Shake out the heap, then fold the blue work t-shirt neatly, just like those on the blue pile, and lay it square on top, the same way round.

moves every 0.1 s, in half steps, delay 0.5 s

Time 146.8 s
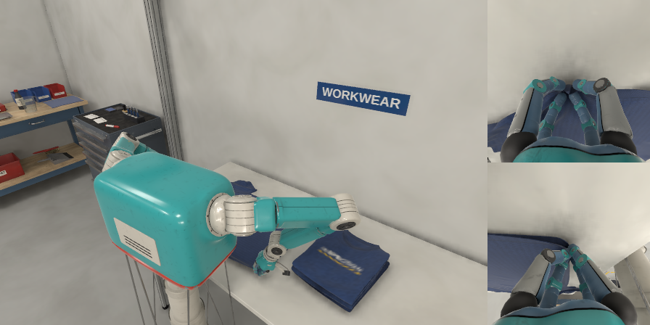C529 R505747465470593522405474480000t500498621i508500628m500511627r494500627e566645430 L400747592500600500478500597018t500517622i516500621m500486623r490500623e355643568

hold
L498490501499500498500t500508500i508500500m500492500r492500500
L496480501t500510500i510500500m500490500r490500500
L494466500497498495500
L492452500496496493500
L487442496494496492500
L486436492492496491500
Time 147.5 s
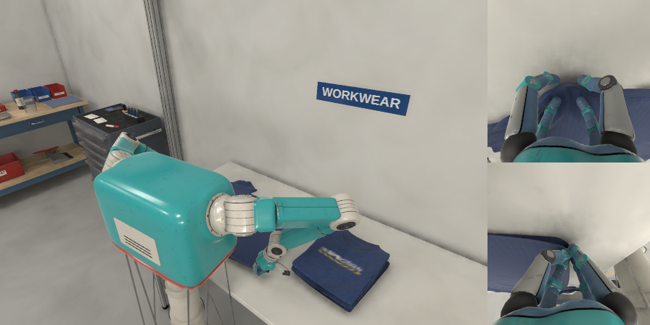C529 R505747465470593522405474480000t500498621i508500628m500511627r494500627e566645430 L400747593500600500478500597041t500527623i527500623m500473623r473500623e355643568

L488436486494496492500
L488438478495496494500
L488442469497494497500
L486444462497494497500
L485446454495496496500
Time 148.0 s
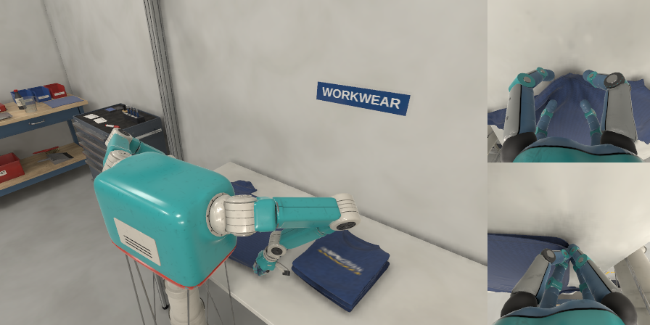C529 R505747465470593522405474480000t500498621i508500628m500511627r494500627e566645430 L398736592506600496475505597060t500537623i537500623m500463623r463500623e348637567

L485448445495496496500
L486452437497496497500
L487456433497496497500
L488464436497496497500
L490472443497496497500
